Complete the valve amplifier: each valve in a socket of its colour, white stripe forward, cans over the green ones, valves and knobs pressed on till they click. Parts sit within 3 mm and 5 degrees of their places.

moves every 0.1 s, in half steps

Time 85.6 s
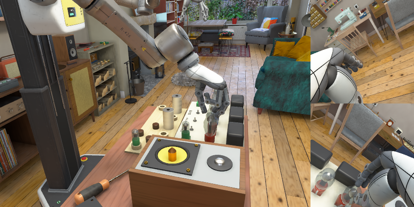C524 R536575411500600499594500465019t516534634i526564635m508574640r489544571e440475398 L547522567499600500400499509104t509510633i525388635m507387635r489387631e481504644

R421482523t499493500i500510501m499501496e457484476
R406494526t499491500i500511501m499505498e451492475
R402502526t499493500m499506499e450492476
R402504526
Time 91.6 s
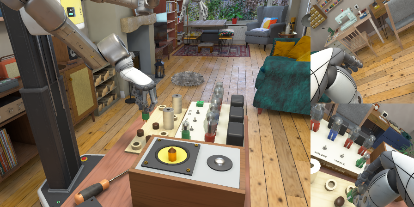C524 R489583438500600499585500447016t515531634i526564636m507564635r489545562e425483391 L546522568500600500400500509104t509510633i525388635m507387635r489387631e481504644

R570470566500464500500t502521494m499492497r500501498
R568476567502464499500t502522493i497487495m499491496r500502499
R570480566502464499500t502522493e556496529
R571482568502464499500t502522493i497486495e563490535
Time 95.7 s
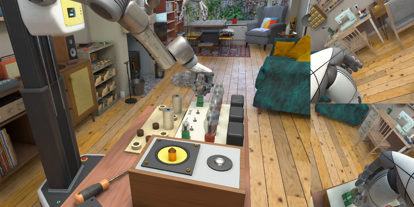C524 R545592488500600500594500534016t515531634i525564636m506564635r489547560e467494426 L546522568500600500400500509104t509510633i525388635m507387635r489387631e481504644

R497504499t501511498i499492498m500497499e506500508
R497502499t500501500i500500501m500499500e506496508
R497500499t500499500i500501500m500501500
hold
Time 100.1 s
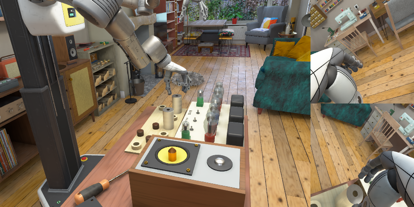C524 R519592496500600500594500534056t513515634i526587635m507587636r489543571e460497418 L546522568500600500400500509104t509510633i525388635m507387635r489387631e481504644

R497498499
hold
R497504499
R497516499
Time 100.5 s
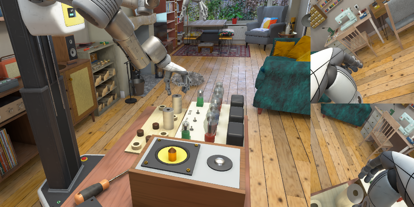C524 R519592496500600500594500534056t513515634i526587635m507587636r489543571e460497418 L546522568500600500400500509104t509510633i525388635m507387635r489387631e481504644

R498526501
R498534501
R498532501t501504500i500496500m500496500
R497524499t501505500i500495500m500495500
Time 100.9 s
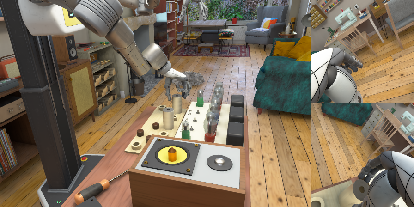C524 R519600496499600500594501534052t513516634i526585635m507585636r489543571e460503420 L546522568500600500400500509104t509510633i525388635m507387635r489387631e481504644

R497512499t501505500i500495500m500495500
Rt501504500i500495500m500495500
Rt501504500i500495500m500495500
Rt501504500i500495500m500495500
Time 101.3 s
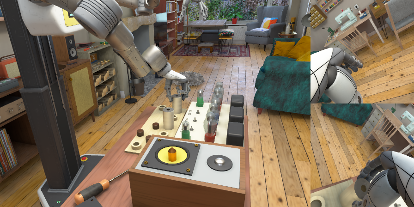C524 R519601496500600500594500534041t514522634i526579635m507579636r489543571e459505420 L546522568500600500400500509104t509510633i525388635m507387635r489387631e481504644

Rt501504500i500495500m500495500
Rt500501500i500499500m500499500
Rt500506499i499498499m500498499r500500499
Rt501512498i499495499m500495498r500500497
Rt501515497i499493499m499493498
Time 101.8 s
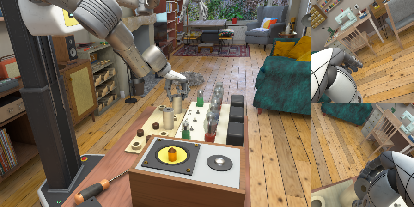C524 R519601496500600500594500534038t514523634i526577635m507577635r489543569e459505420 L546522568500600500400500509104t509510633i525388635m507387635r489387631e481504644

Rt501514497r500500497
Rt501515497i499492499m500492498r500500497
R498486501t501515497i499492498r500500497
R500464500t501514497r500501497e509470499
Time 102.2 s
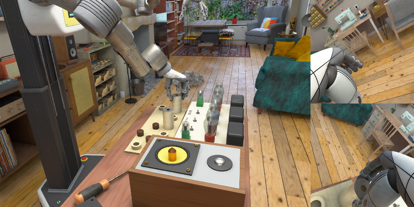C524 R519599496500600500594500534037t514523634i526577635m507577635r489544566e459504420 L546522568500600500400500509104t509510633i525388635m507387635r489387631e481504644

R502436499t501515497r500501497e513444494
R503412498t501515497r500501497e512428489
R509398496t501515497r500501497e510420490
R522394492t501515497e510412493
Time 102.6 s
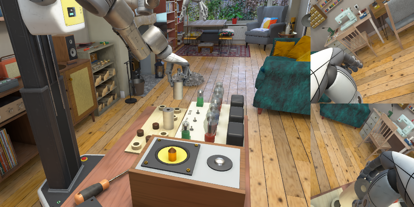C524 R521580495500600500594500534037t514523634i526577635m507577635r489545562e461490417 L546522568500600500400500509104t509510633i525388635m507387635r489387631e481504644

R540402487t501515497r500501498e514414503
R560416481t501515497r500501499e516422509
R575440475t500515497r500501499e518438519 Le501502497
R584468471t500515497e524460527
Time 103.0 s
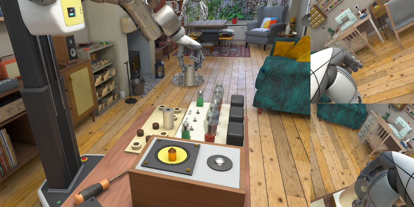C524 R535565490499600500594500534037t514523634i526577635m507576635r489546560e463473418 L546522568500600500400500509104t509510633i525388635m507387635r489387631e481504644

R571496476t500515497
R544514487t500515497
R519520492t500515497
R503508498t500515497
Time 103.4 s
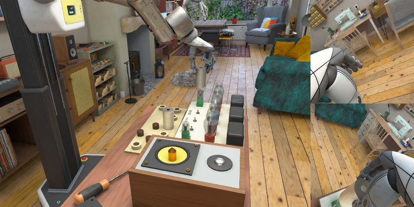C524 R544567487499600500594501534037t514523634i526577635m507576635r489546560e466472422 L546522568500600500400500509104t509510633i525388635m507387635r489387631e480503644

R497500499t500515497
Rt500515497
Rt500515497
R498506501t500515497 Le505508497
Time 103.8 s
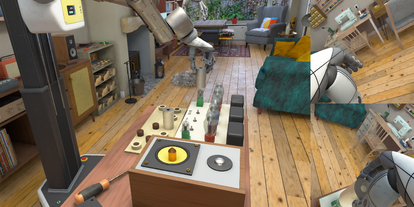C524 R544567487500600500594500534037t514523634i526577635m507576635r489546560e466473422 L546522568500600500400500509104t509510633i525388635m507387635r489387631e481503644

R498520501t500515497
R498536501t500515497
R498546501t500515497
R497556499t500515497
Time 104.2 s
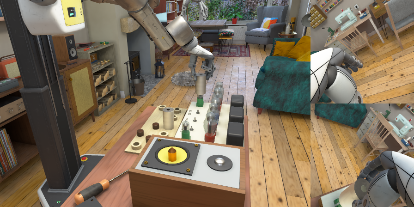C524 R544576487499600500594501534037t514523634i526577635m507576635r489546560e467480422 L546522568500600500400500509104t509510633i525388635m507387635r489387631e481504644

R497556499t500515497
R497546499t500515497
R498532501t500515497
R497522499t500515497
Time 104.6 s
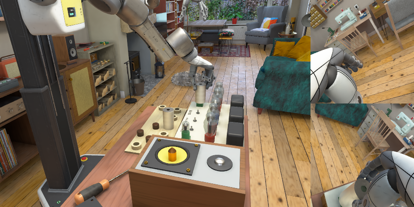C524 R544585487499600500594500534037t514523634i526577635m507576635r489546560e467489424 L546522568500600500400500509104t509510633i525388635m507387635r489387631e481504644

R497518499t500515497
R497516502t500515497e505514511
R498516501t500515497e505514511
R497512499t500508499i500496500m500496499e503512508
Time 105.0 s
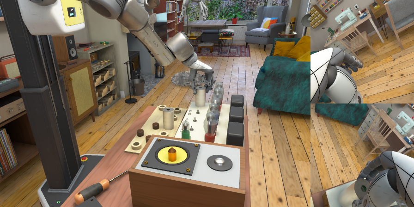C524 R544590487500600500594500534037t514523634i526577635m507576635r489546560e467492424 L546522568500600500400500509104t509510633i525388635m507387635r489387631e481504644

Rt500499500i500499500m500499500e505504507
R497498499i500501500m500501500
hold
Rt500500499i500502500m500502500
Rt500499500
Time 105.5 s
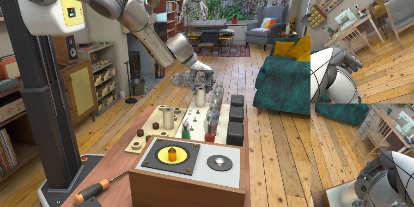C524 R544590487500600500594500534041t514521634i526579635m507579636r489546560e467492425 L546522568500600500400500509104t509510633i525388635m507387635r489387631e481504644

Rt499496500i500505500m500505500r500500501
Rt499494500i500507500m500507500r500498505
Rt499496500r500497507
Rr500498507
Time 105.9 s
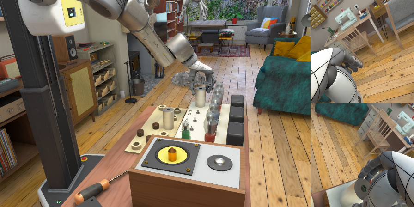C524 R544590487500600500594500534053t513516634i526585635m507585636r489544566e467492425 L546522568500600500400500509104t509510633i525388635m507387635r489387631e481504644

R497494499r500499506
R497472499t500499500i500502500m500502500
R493450497499504498500
R474450484499516498500r500500501
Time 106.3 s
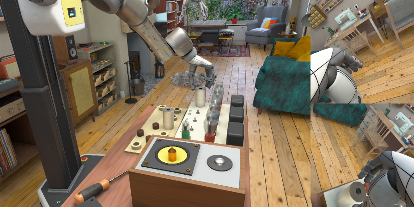C524 R544584487500600500594500533056t513515634i526587635m507587636r489543571e466489423 L546522568500600500400500509104t509510633i525388635m507387635r489387631e481504644

R450464466500528500500
R434480453501534502500
R428494448501538502500e457504455
R427500446500540500500e458508461
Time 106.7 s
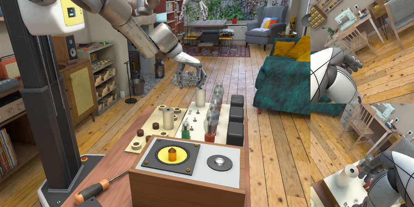C524 R529579477501600500600499505056t513515634i526587635m507587636r489543571e457488412 L546522568500600500400500509104t509510633i525388635m507387635r489387631e481504644

R428504448498538501500e458512463
R428512448498538501500e461514468
R428520448498540501500e465516473
R433532452500538500500
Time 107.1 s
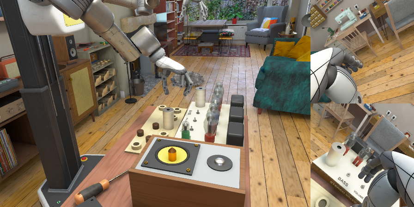C524 R514582465501600500597499476056t513515634i526587635m507587636r489543571e447490405 L546522568500600500400500509104t509510633i525388635m507387635r489387631e481504644

R443544459500536500500
R460546474498530501500
R480540489499522503500
R493522497
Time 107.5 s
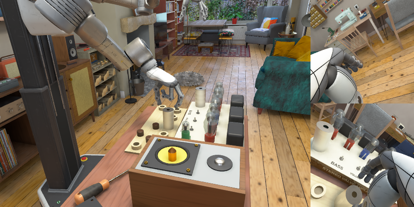C524 R507591461500600500591500458056t513515634i526587635m507587636r489543571e443498404 L546522568500600500400500509104t509510633i525388635m507387635r489387631e481504644

R497506502
hold
hold
R497510499
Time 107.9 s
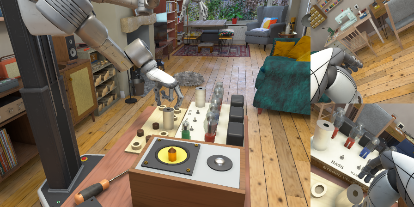C524 R507592461500600500591500458056t513515634i526587635m507587636r489543571e443499404 L546522568500600500400500509104t509510633i525388635m507387635r489387631e481504644

R497522499499502498500
R498530501e508518512
R499532503500500500500t500502500i500498500m500498500
R498528501t501505500i500495500m500494500
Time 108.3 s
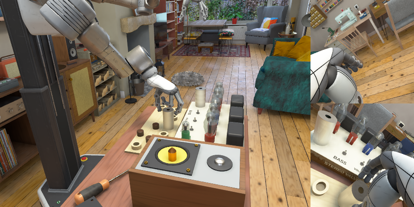C524 R507599461500600500590500457054t513516634i526586635m507586636r489543571e444502406 L546522568500600500400500509104t509510633i525388635m507387635r489387631e481504644

R496518501
R497508502t501504500i500495500m500494500
Rt501504500i500495500m500494500
Ri500495500m500494500
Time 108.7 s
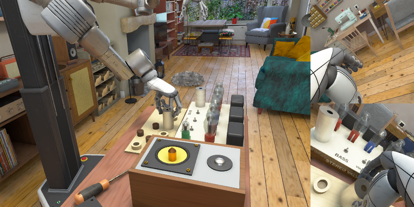C524 R507601461500600500590500457041t514521634i526579635m507578636r489543571e444505406 L546522568500600500400500509104t509510633i525388635m507387635r489387631e481504644

Rt501503500i500495500m500494500
Rt500499500i500495500m500499499
Ri499494500
Rt500505500i499499500m500496499
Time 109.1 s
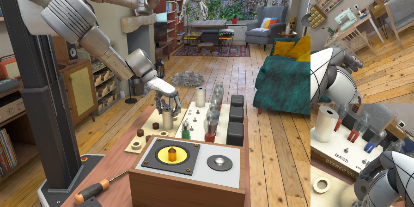C524 R507601461500600500590500457040t513519634i526575636m507576635r489543571e444505406 L546522568500600500400500509104t509510633i525388635m507387635r489387631e481504644

Rt501512498i499498499m499494499r500501498
Rt501511498r500500497
Rt501510498i500496498r500500497
R498494501t500510498i500495499m500494498r500500497
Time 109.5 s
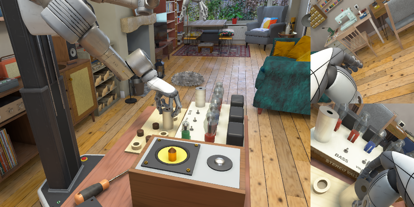C524 R507601461500600500590500457038t514522634i526576635m506576635r489544568e444505406 L546522568500600500400500509104t509510633i525388635m507387635r489387631e481504644

R498476501500502500500t500511498r500500497
R499450498500506500500t500511498m500493498r500500497
R500424493500514500500t500511498i499495499r500501497e505456489
R502406482500524500500t500511498r500501497e506442488
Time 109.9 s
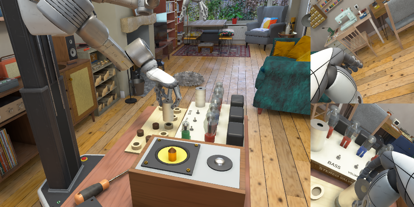C524 R507589459500600500587500450037t514522634i526576635m507575635r489544564e444499404 L546522568500600500400500509104t509510633i525388635m507387635r489387631e481504644

R509402464500528500500t500513498i499494499r500501497e500440486
R514410447498530501500t500515498i499493499m500492498e493440483
R521424428498530501500t500515498r500501498e485446481
R525442413500530500500t500515497e480454482
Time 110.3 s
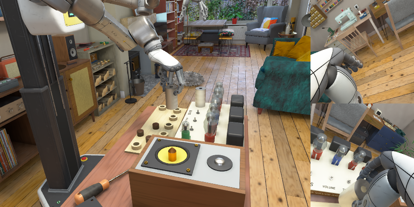C524 R511571446500600500574500432037t514522634i526575636m507575636r489545561e441486400 L546522568500600500400500509104t509510633i525388635m507387635r489387631e481504644

R525460403500532500500t500515497m500492497r500501499e479462483
R529472400500532500500t500515497e485474489
R528482403497528499500t500514497e491484494
R524490411497526499500t500514497e499492498
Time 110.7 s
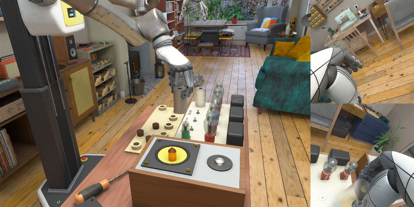C524 R517566424500600500557500418037t514522634i526575636m507575635r489546560e437480397 L546522568500600500400500509104t509510633i525388635m507387635r489387631e481504644

R517498433499520498500t500515497
R511504459499512498500t500515497
R505500482497506499500t500515497
Rt500515497
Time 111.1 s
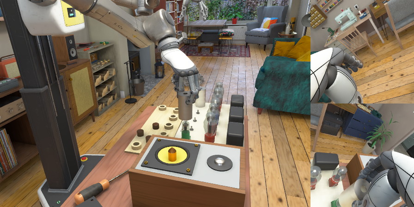C524 R519567416500600500550500413037t514522634i526575636m507575635r489546560e436479396 L546522567500600500400500509104t509510633i525388635m507387635r489387631e481504644

R497498502t500515497
Rt500515497
Rt500515497
Rt500515497
R498498504t499515497
Rt499515497i499494498
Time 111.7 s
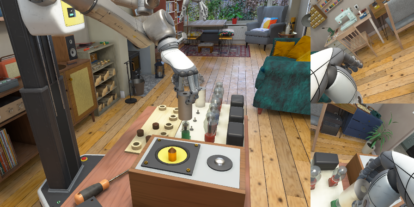C524 R519567416500600499550499413037t514522634i526575636m507575635r489546560e436479396 L546522567500600500400500509104t509510633i525388635m507387635r489387631e481504644

Rt499515497
Rt499515497
Rt499515497
Rt499515497
R499504503t499515497
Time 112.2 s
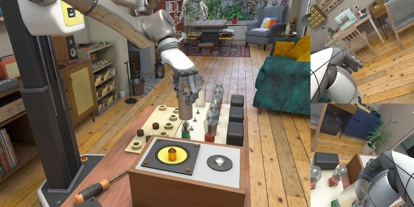C524 R519567416500600499550499413037t514522634i526575635m507575635r489546560e436479396 L546522568500600500400500509104t509510633i525388635m507387635r489387631e481504644

R499518503t499515497
R498536501t499515497
R497548499t499515497
R499554498498500501500t499515497
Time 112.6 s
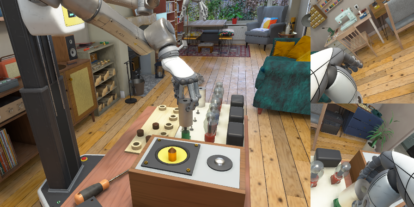C524 R519574416500600499550499413037t514522634i526575635m507575635r489546560e437484397 L546522568500600500400500509104t509510633i525388635m507387635r489387631e481504644

R498554501t499515497e517534515
R498544501500500500500t499515497e517528515
R497532502t499515497e512520511
R497522502t499515497
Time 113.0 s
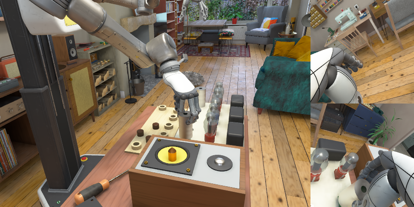C524 R519585416499600499550500413037t514522634i526575635m507575635r489546560e440489399 L546522568500600500400500509104t509510633i525388635m507387635r489387631e481504644

R498516501t499515497
R498514501t498515497
R498514501t498515497
R498510501t499507499i500497500m500496499
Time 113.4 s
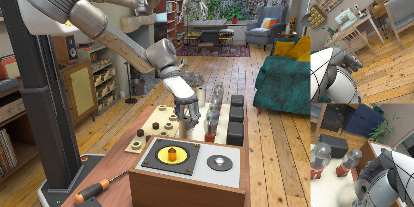C524 R520589416499600499550500413037t514522634i526575635m507575635r489546560e440492400 L546522568500600500400500509104t509510633i525388635m507387635r489387631e481504644

Rt500501500i500500501m500499500
Rt500499500i500501500m500501500
R498496504
Rt500499500i500501500m500501500
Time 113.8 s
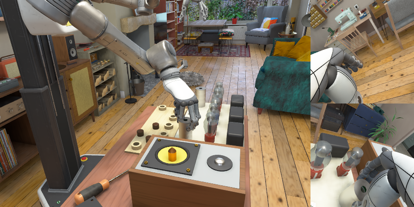C524 R520590416499600499550500413040t513520634i526577635m507576636r489546560e440493400 L546522568500600500400500509104t509510633i525388635m507387635r489387631e481504644

Ri500501500m500501500
Rt499496500i500505500m500505500r500500501
Rt499495500i500508500m500509500r500498505
Rt499497500r500499506
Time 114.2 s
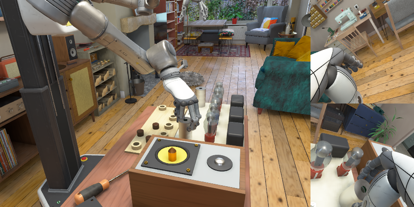C524 R520589416499600499550500413049t513516634i526582636m507582636r489545562e440493400 L546522568500600500400500509104t509510633i525388635m507387635r489387631e481504644

Rr500499506
Rt501503500i500499500m500499500r500499507
R497478502t501507500i500495500m500494500
R495452503500498500500
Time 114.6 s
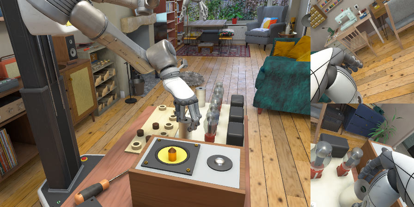C524 R519589416499600499550500413051t513517634i526584636m507585636r489544570e440492400 L546522568500600500400500509104t509510633i525388635m507387635r489387631e481504644

R479446515500490500500t500504499i500498499m500498499
R457460532500480500500t500500499i500499500m500499500
R436476549500470500500t500501500i500498500m500498500e465478478
R422492559500464500500t500506500i499496500m500496500r500500498e464484479
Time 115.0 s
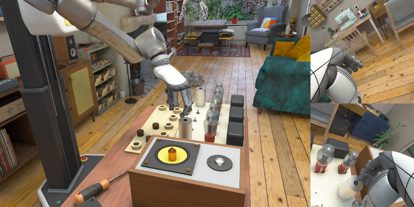C524 R512579423500600499561499421042t514522634i526580635m507580635r489544572e434486396 L546522568500600500400500509104t509510633i525388635m507387635r489387631e481504644

R415504563501462502500t500500501i499500500m500501500r501500500e462494480
R413512564501462502500t500498500i500501500m500501500e464504483
R417522562503462501500r500500501e470512489
R421532562503462501500
